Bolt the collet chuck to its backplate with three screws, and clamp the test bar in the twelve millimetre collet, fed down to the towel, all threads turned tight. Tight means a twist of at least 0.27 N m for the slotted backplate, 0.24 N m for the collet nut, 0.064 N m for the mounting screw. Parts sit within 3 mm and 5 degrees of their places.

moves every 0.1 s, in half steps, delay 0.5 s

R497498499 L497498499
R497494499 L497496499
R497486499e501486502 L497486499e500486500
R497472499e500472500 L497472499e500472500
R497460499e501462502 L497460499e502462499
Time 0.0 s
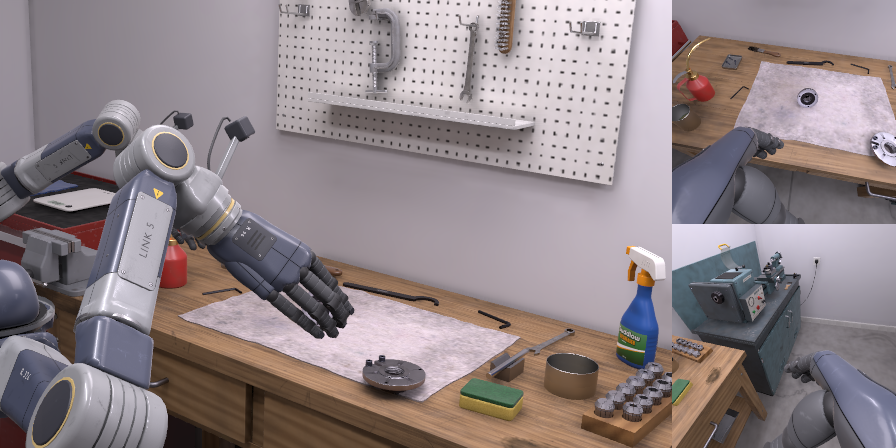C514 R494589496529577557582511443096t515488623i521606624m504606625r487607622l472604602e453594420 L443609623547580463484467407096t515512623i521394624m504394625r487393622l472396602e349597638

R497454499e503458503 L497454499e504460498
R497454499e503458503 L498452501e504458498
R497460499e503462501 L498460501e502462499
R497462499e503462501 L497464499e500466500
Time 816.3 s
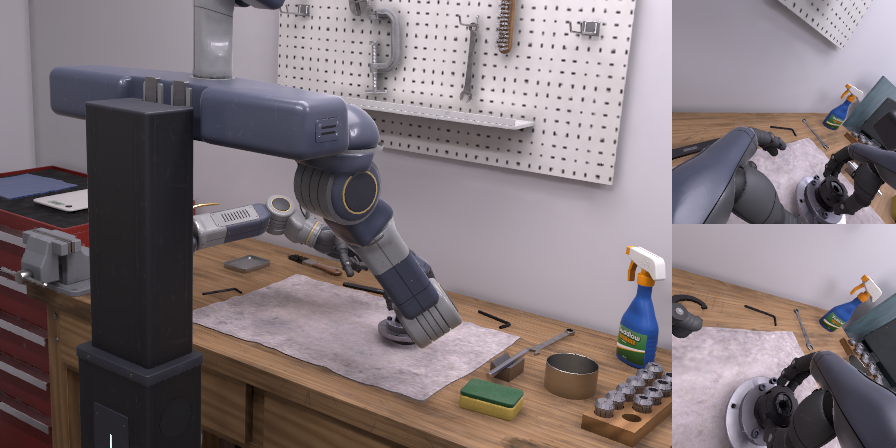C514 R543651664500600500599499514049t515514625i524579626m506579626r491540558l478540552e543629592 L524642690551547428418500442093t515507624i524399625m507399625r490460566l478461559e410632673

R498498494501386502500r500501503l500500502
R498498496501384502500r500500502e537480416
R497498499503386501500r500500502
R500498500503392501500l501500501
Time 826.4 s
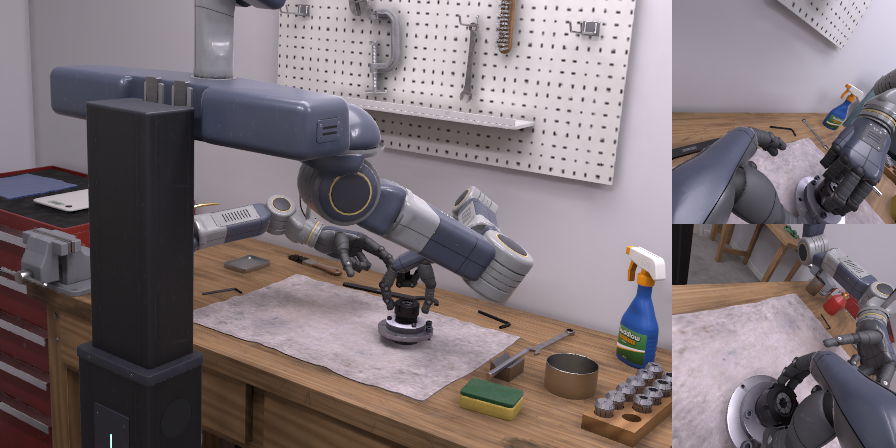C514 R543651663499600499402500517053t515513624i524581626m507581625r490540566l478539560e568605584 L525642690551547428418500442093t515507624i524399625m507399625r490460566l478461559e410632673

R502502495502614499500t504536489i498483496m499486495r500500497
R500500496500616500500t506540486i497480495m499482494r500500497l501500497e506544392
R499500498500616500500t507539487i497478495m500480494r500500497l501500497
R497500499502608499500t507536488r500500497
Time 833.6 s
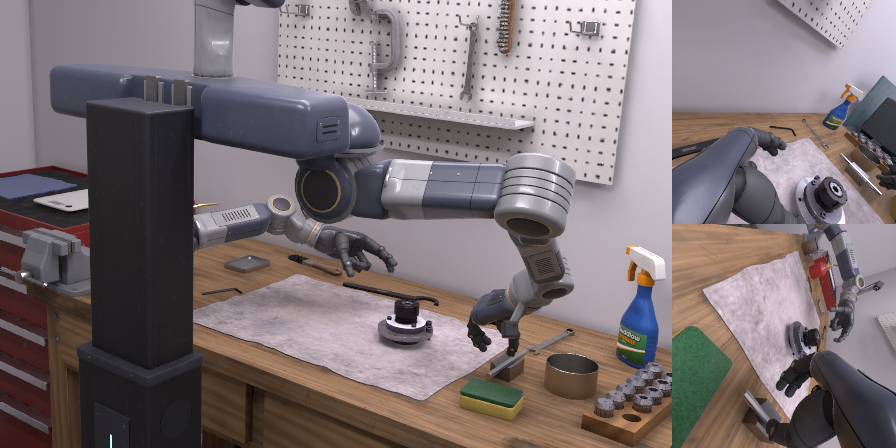C514 R580653618529587541419499559034t515522624i523572625m506572625r490540566l479539559e566563526 L525642690551547428418500442093t515507624i524399625m507399625r490460566l478461559e410631673

R497516499
R497508499
R496504500
hold
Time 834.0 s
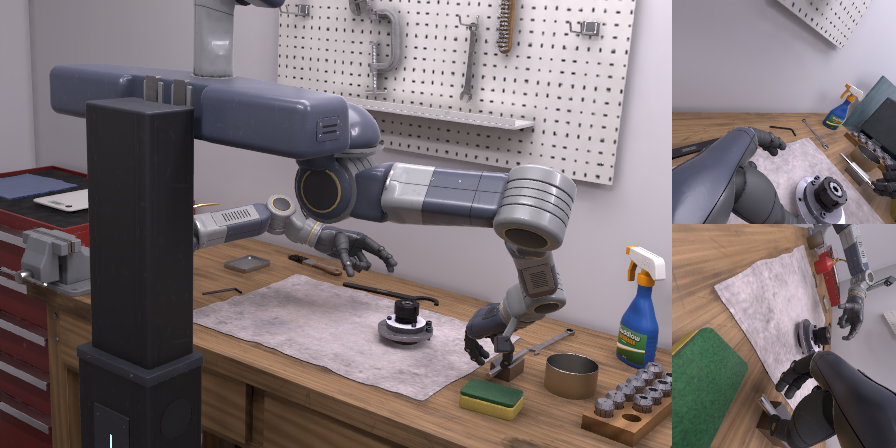C514 R579661618530587540420500561025t515528624i523569625m506568625r490540565l479539559e567568527 L525642690551547428418500442093t515507624i524399625m507399625r490460566l478461559e410631673

hold
Rt500503500i500496500m499496500
Rt500504500
Ri500495500m500496500
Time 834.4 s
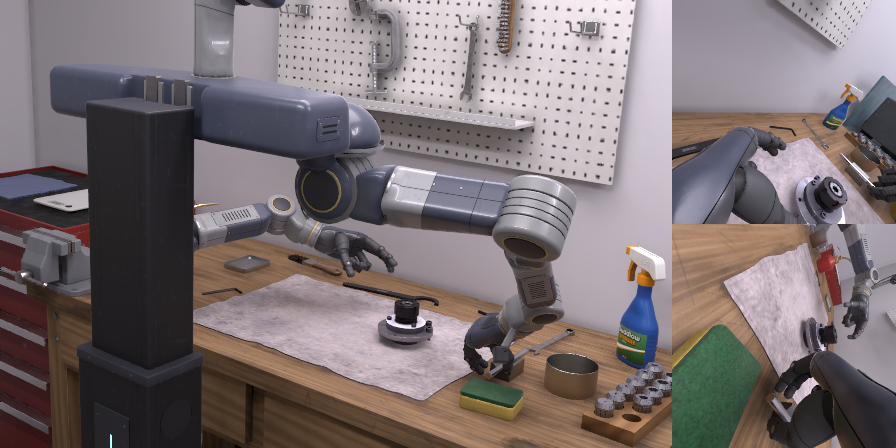C514 R578664618530587540421500561029t515524624i523569625m507569625r490540566l478539560e567570527 L525642690551547428418500442093t515507624i524399625m507399625r490460566l478461559e410631673

Rt500503500i500495500m500496500
Rt500503500i500495500m500496500
Rt500503500i500495500m500496500
Rt500503500i500495500m500496500
Rt500503500i500495500m500496500
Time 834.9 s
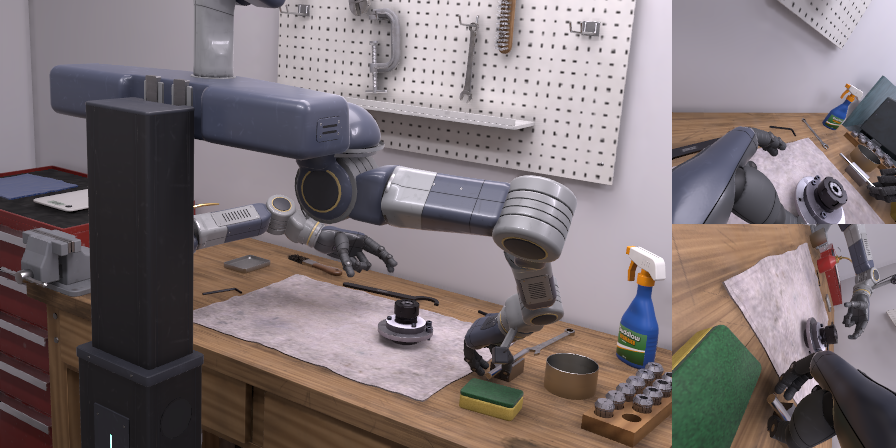C514 R578664618530587540421500561024t515527624i523566625m506566625r490540566l478539560e567570527 L525642690551547428418500442093t515507624i524399625m507399625r490460566l478461559e410631673

Rt500501500i500495500m500496500
Rt500498500i500495500m500495500
Rm500495500
Rt500499500i500500499m500495500
